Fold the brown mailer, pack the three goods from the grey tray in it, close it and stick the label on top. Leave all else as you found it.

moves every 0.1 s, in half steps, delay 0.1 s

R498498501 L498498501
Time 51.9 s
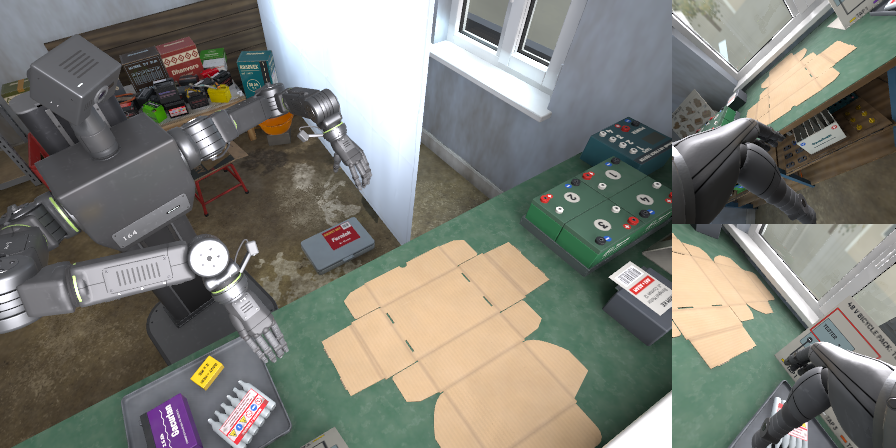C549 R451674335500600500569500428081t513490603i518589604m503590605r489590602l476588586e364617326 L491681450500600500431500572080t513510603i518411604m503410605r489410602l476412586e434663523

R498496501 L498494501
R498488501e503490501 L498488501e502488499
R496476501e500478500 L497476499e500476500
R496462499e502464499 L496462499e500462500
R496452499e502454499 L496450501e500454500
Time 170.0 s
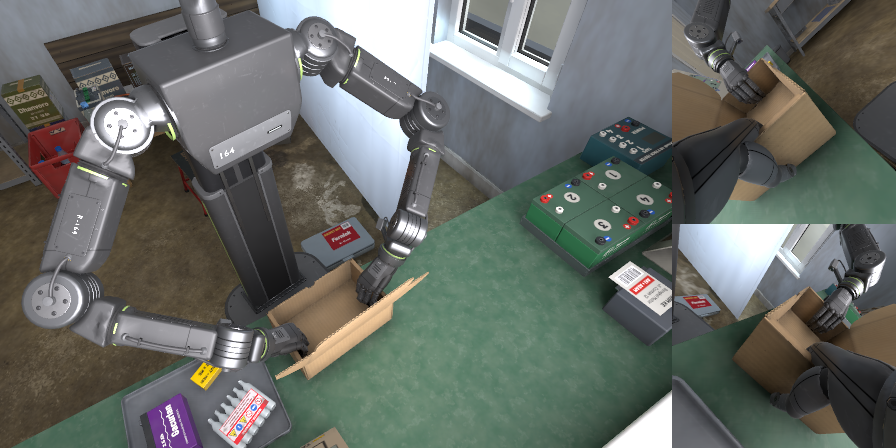C549 R456708342500600499579500561009t513529604i518550605m503550604r489551601l477551591e371636336 L503708376502600500579498561010t514465604i517443604m503442603r490443602l477435592e540639456

Rt500487500i500511501m500511501r500511501l500510500 Lt499521500i500489501m500489501r500489500l500492500
Rt500483500i500516501m500515501r500512501l500511500 Lt499523501i500487501m500487502r500488500l500491499
Ri500511500m500511500r500511500l501510500 Lt499516500i501491500m500492501r500493500l500495499
Rr500506500l500507500 Lt500507500i501497500m500498500r500499500l500499500
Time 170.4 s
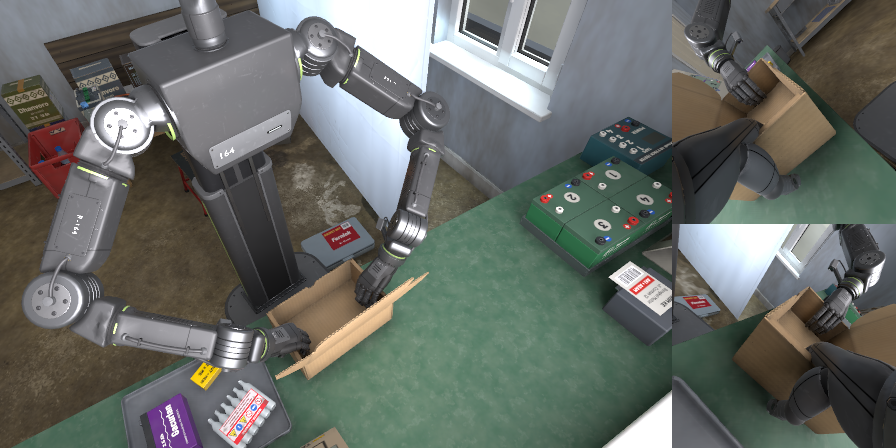C549 R456708342501600500579500561031t513518604i518562606m503562605r489562602l477561592e371636336 L503708376502600500579498561037t513482604i517433605m503431605r490432602l477426592e540639456

Rl500505500 Li500502500m500502500r500502500
Li500503500m500503500l500502500
Lm500504500l500503500
Ll500503500
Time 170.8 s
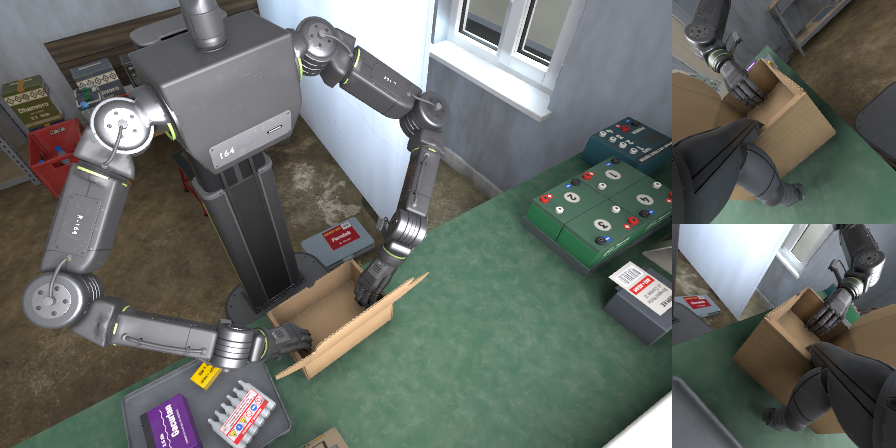C549 R456708342500600500579500561044t513511604i518567605m503568605r489568602l477569592e371636336 L503708376502600500579498561045t513489604i518431605m503430605r490431602l477426592e540639456

Ll500503500
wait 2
L499498503
R500482500 L499484503499500504500
R500462500 L497464503
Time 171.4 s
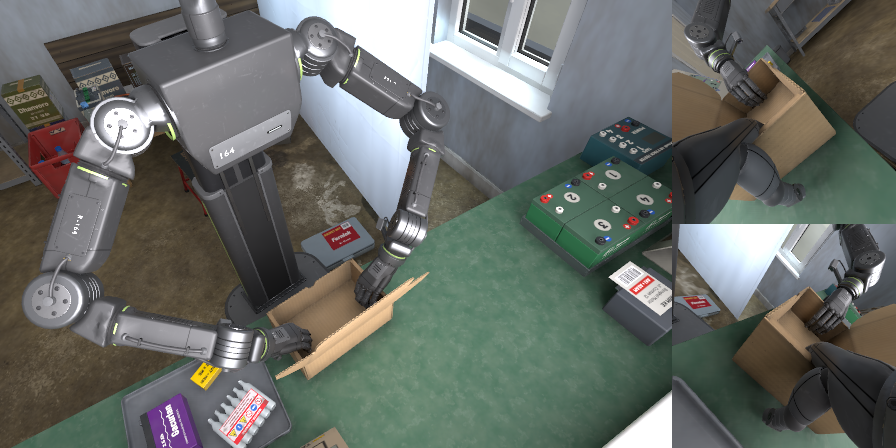C549 R456708342500600500579500561044t513511604i518567605m503568605r489568602l477569592e371636336 L503708376502600500579498561044t513489604i518432605m503433605r490431602l477430592e540639456

R502444499 L494446502
R500434500 L490436503
R500412500 L494414502
R496392501 L497394503500498500500
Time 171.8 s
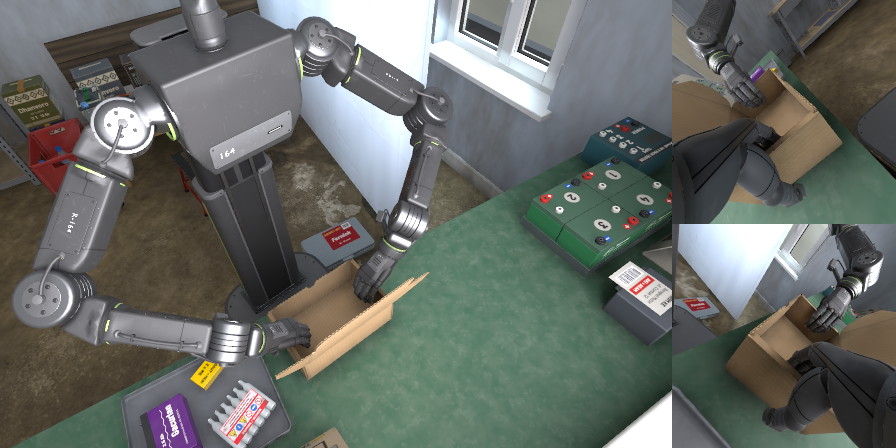C549 R456700341500600500579500561044t513511604i518567605m503568605r489568602l477569592e369633335 L503700376500600500579500561044t513489604i518432605m503433605r490432602l477430592e542636457

R484388501501508497500 L503390518499492503500
R463402501503516495500 L507402536497484503500
R452428500504528492500 L513428548495474506500
R447454498505536490500 L515454550492464507500
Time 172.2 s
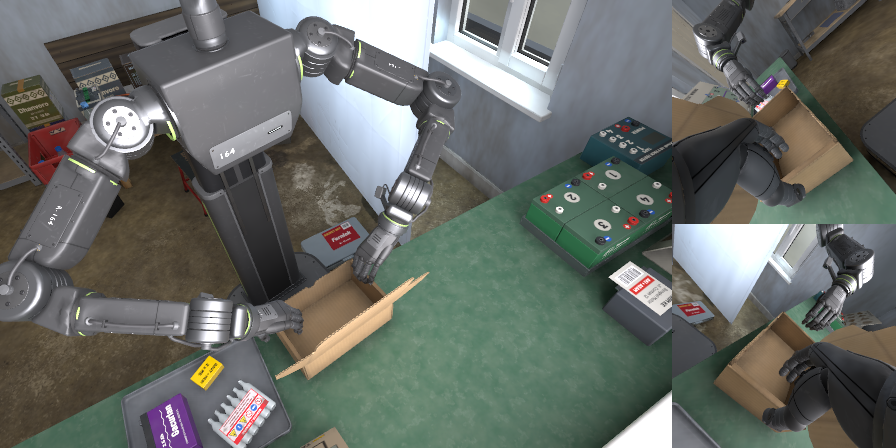C549 R453681341502600500582499558044t513511604i518567605m503568605r489568602l477569592e362624333 L503681379500600499576501564044t513489604i518432605m503433605r490432602l477430592e546629462

R451470496505540490500 L517472547490458507500
R452478494505542490500 L518478545490458507500
R454480493505542488500 L518480545490458509500
R452480494505542488500 L518480545490458507500
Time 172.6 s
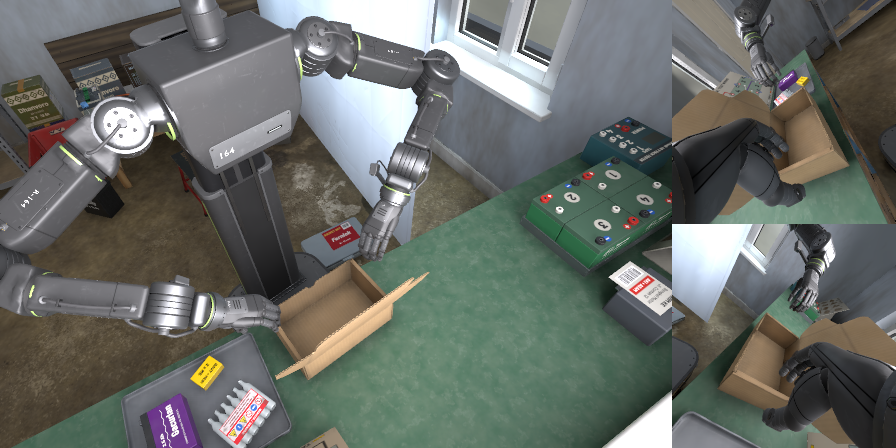C549 R444674340508600501593492536044t513511604i518567605m503568605r489568602l477569592e349614338 L506674387497600492559508581044t513489604i518432605m503433605r490432602l477430592e547623477

R453478496505542488500 L518480545490458507500
R455480495505540488500 L516480545492460507500
R468486497504528492500 L512486532494472506500
L505492515
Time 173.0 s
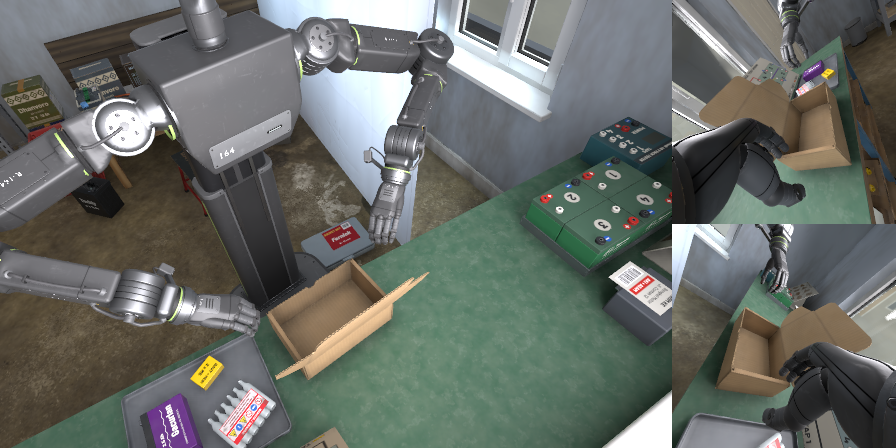C549 R436670339516599501598484510044t513511604i518567605m503568605r489568602l477569592e339601343 L509670395495599485535516592044t513489604i518432605m503433605r490432602l477430592e545617491

R496498501
L500500500
hold
hold
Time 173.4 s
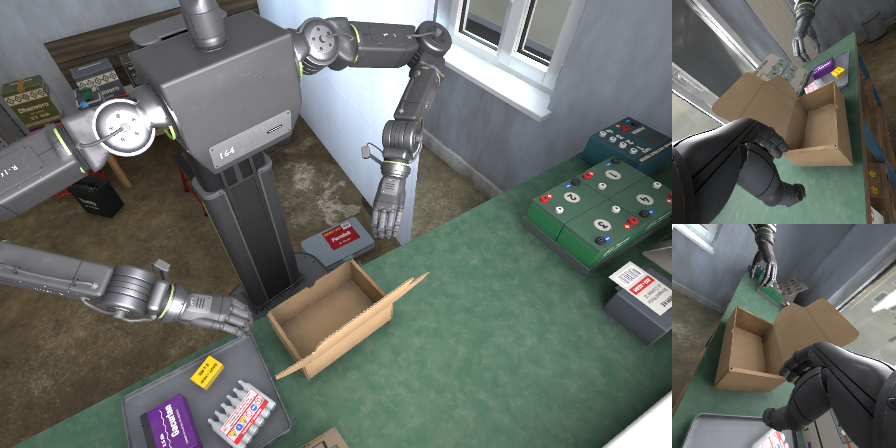C549 R435669338517598501598483504044t513511604i518567605m503568605r489568602l477569592e338598345 L510669396495598483529517594044t513489604i518432605m503433605r490432602l477430592e544615494

hold
L499498504
R501500504 L498498507
hold
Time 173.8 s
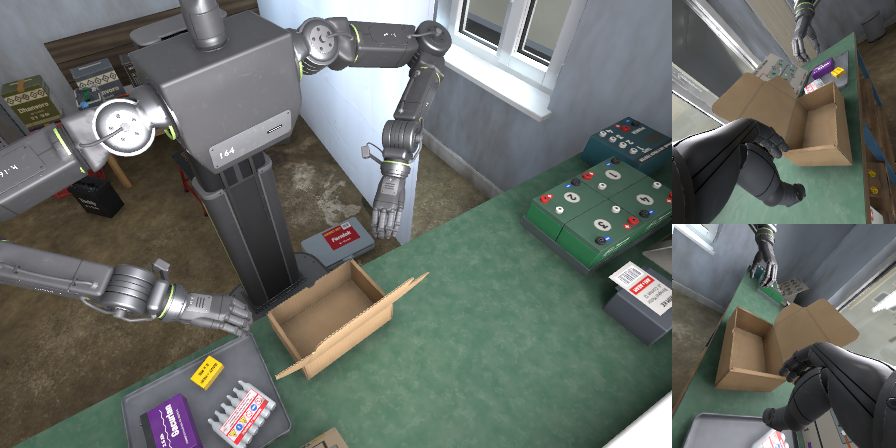C549 R434669339517598501598483505044t513511604i518567605m503568605r489568602l477569592e338598345 L510669397495598483529517594044t513489604i518432605m503433605r490432602l477430592e544615494

hold
R499498503 L499500503
hold
hold
B498499500
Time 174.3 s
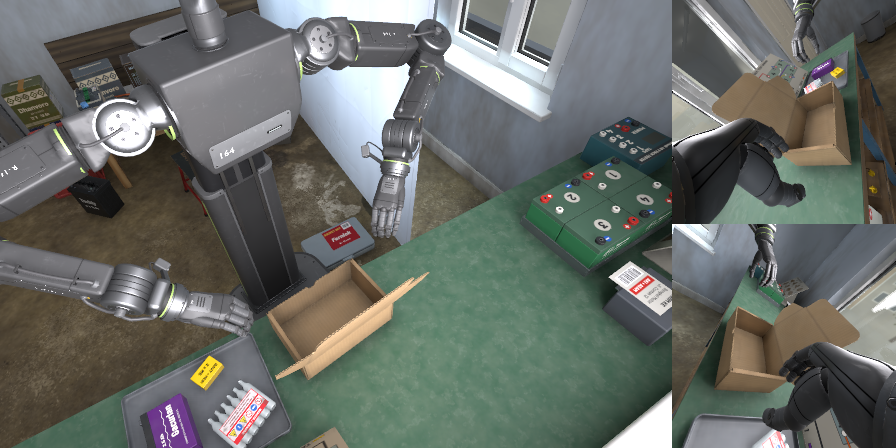C549 R435669339517598501598483505044t513511604i518567605m503568605r489568602l477569592e338598345 L510669397495598483529517594044t513489604i518432605m503433605r490432602l477430592e544614495

B490496497
B476491492
B464486489
B460484488
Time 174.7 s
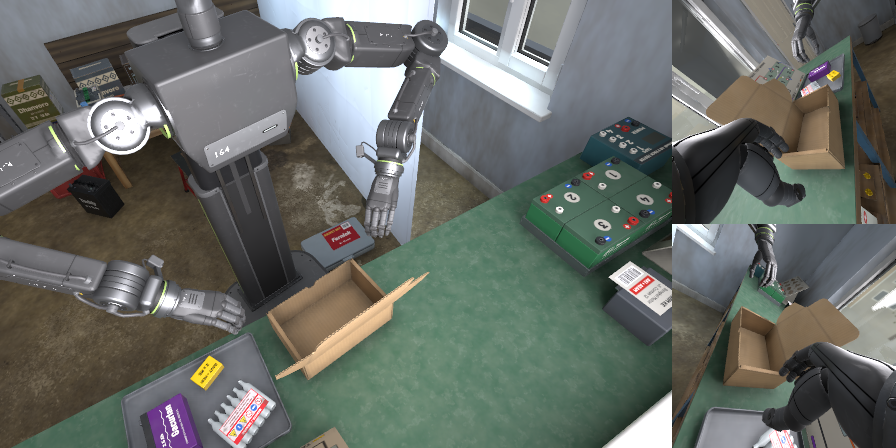C549 R428670342517599501599483503044t513511604i518567605m503568605r489568602l477569592e332598348 L504670399494598484531517594044t513489604i518432605m503433605r490432602l477430592e540614496

B465486490
B479492493
hold
hold
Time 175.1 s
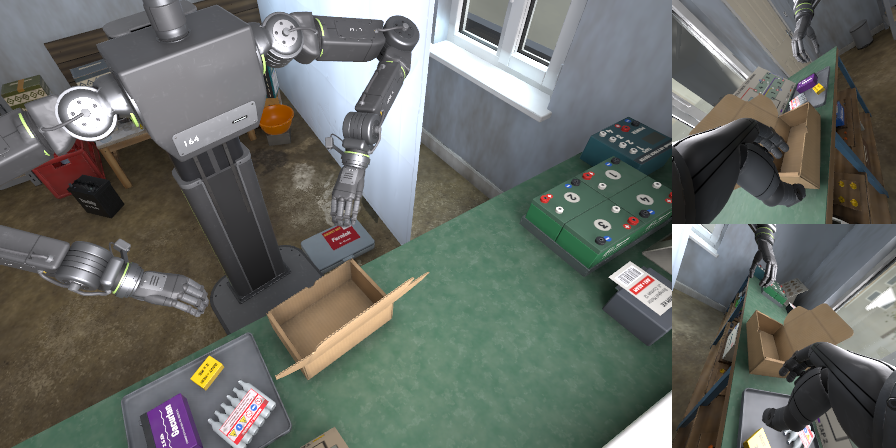C549 R410669350518598500598482500044t513511604i518567605m503568605r489568602l477569592e317598359 L488668405495598483533518593044t513489604i518432605m503433605r490432602l477430592e528615500

hold
hold
hold
hold
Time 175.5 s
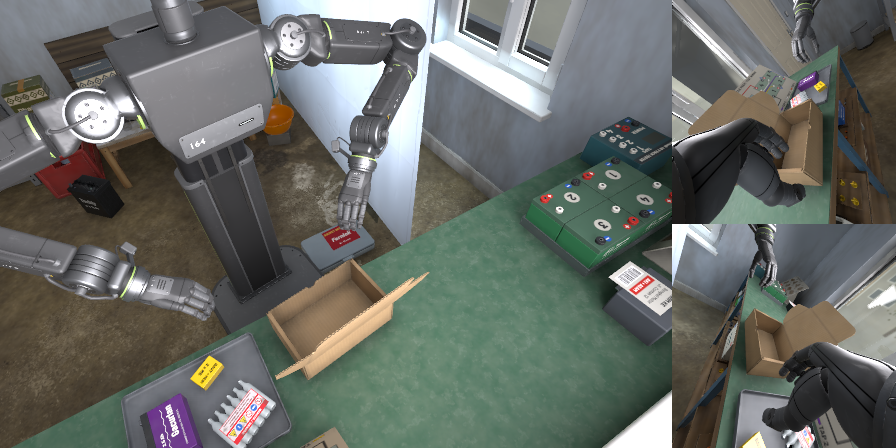C549 R413669349517599500599483501044t513511604i518567605m503568605r489568602l477569592e317598358 L491669404494598484533517593044t513489604i518432605m503433605r490432602l477430592e529615500

hold
hold
hold
hold
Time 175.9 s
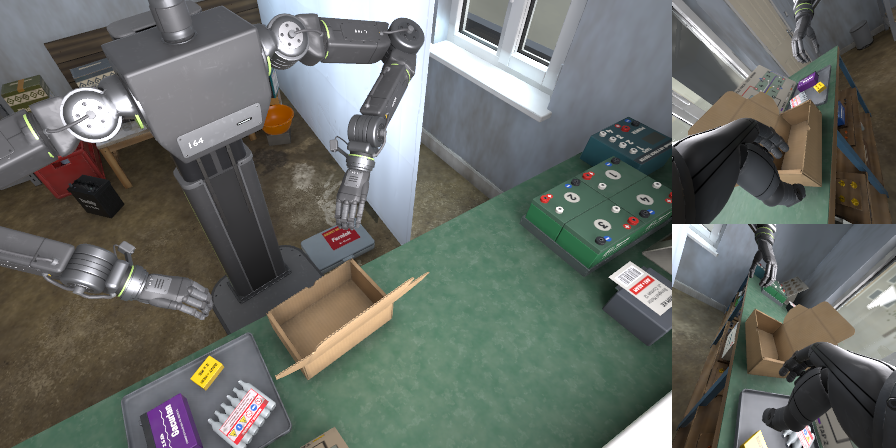C549 R413669349517598500598483500044t513511604i518567605m503568605r489568602l477569592e317598359 L491669404494598484533517593044t513489604i518432605m503433605r490432602l477430592e529615500

R497498503
hold
Rt500499500i500503500
Rt500489501i500514499m500507500r500503500l500501500
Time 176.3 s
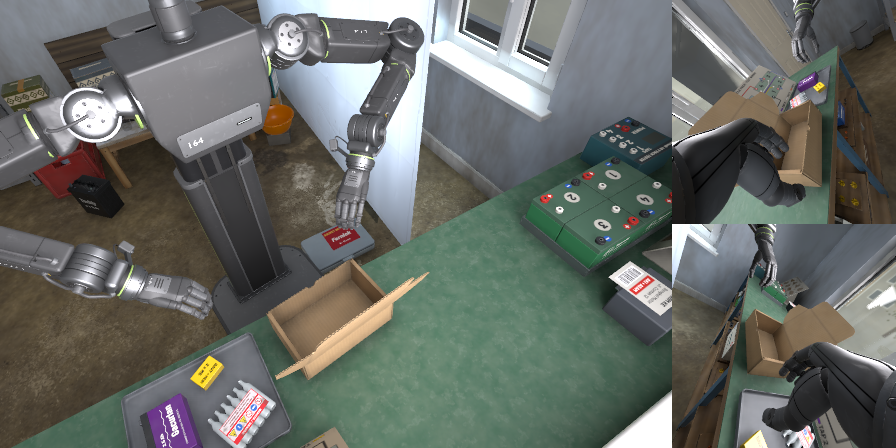C549 R413669349517598500598483501044t513511604i518567605m503568605r489568602l477569592e317598359 L491669404494598484533517593044t513489604i518432605m503433605r490432602l477430592e529614500

Rt500475497i500529493m500518498r500514499l499508498
Rt500466489i500534488m500533491r500527495l498520493
Rt498470485i500528486m500532488r500534488l499525487
Rt499482488r500525489l499525482
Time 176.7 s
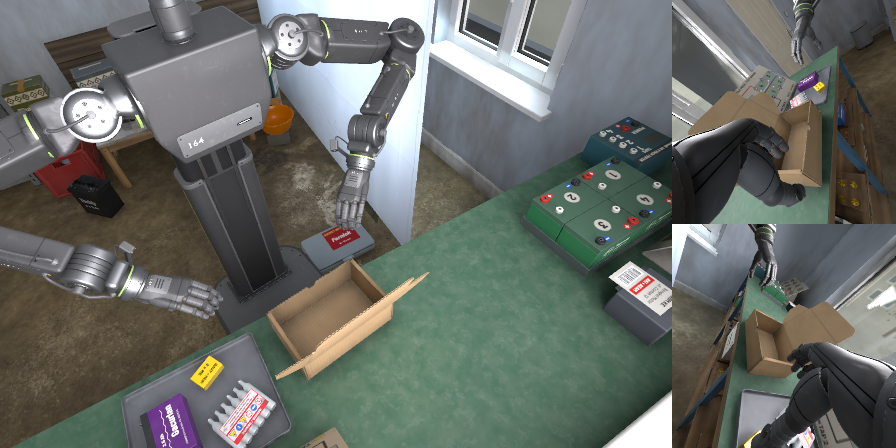C549 R413669349517598500598483501081t513481599i518600597m503593600r489589600l475584588e317598359 L491669404494598484533517593044t513489604i518432605m503433605r490432602l477430592e529614500

Rt501493493m500512493
Rt502498497r500508495l499508492
Rl499503496
R499510490501508502500t500505504i500494504m501494505r500494505l502494506
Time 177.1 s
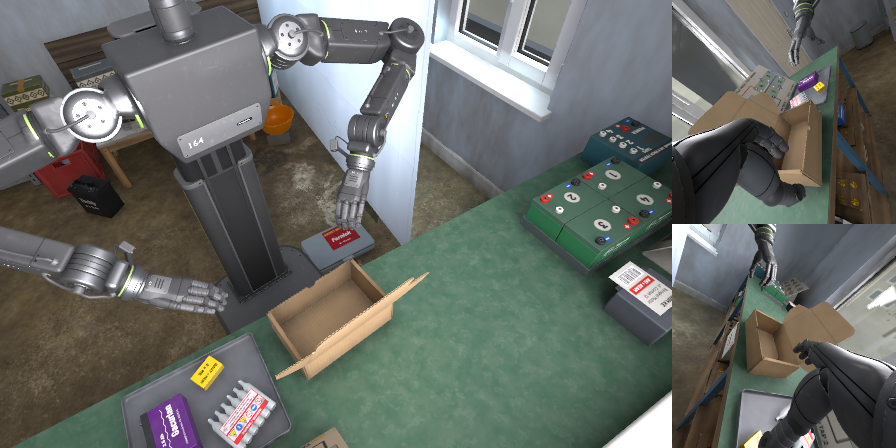C549 R413669349517598500598483501081t513469589i518610590m503610591r489609589l474604571e317598359 L491669404494598484533517593044t513489604i518432605m503433605r490432602l477430592e529614500

R497528470502522506500t500510508i500489509m501488509r500488509l502489510
R493546452504534511500t500511509i500489509m500488509r500487509l501489510
R491554442502540514500t500508506i500489508m500488508r500487508l500490508
R490556440502542514500i500487507m500488506r500488505l500490506
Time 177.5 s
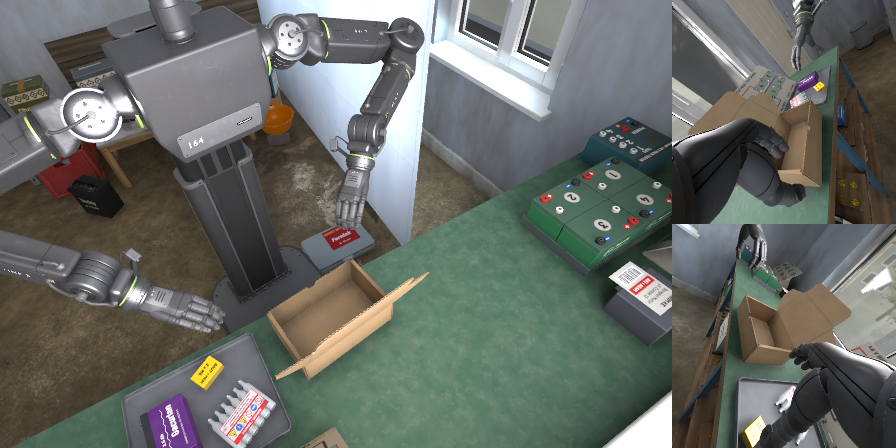C549 R412675343513599500598487486081t513479598i518600598m503599600r489598598l477591583e318601358 L491669404494598484533517593044t513489604i518432605m503433605r490432602l477430592e529614500

R492556440502544514500t500504502i500486506m500488504r500488503l500490506
R492554440502544514500t500505503i500487504m500488502r500489501
R492554440502544514500t500508504i500491502m500489501r500488501l500495502
R493544450501536510500t500508503i500491500m500488500r500494500l500495502
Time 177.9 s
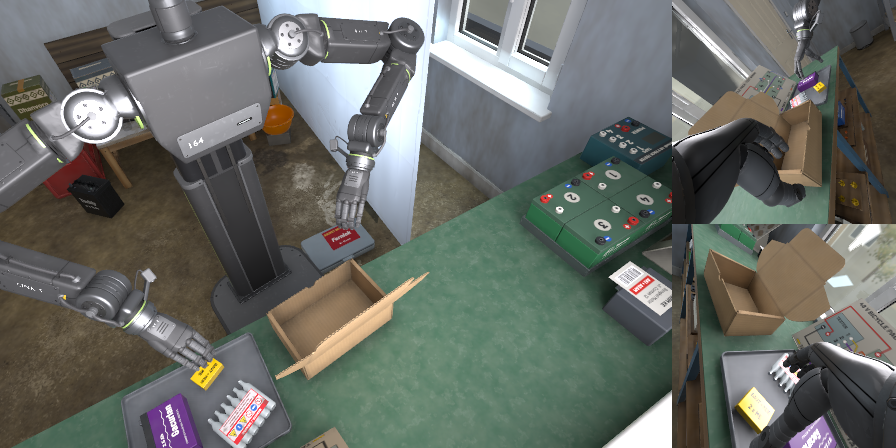C549 R410685332504600500592496461081t513485601i518583605m503583605r489582602l477580590e321609355 L491669404494598484533517593044t513489604i518432605m503433605r490432602l477430592e529614500

R496526472t500512503i500495500m500495500r500495500l500497501
Rt500511502i500497500m500495500r500496500
Rt500511500i500496500
Rt500502501i500499500m500499500
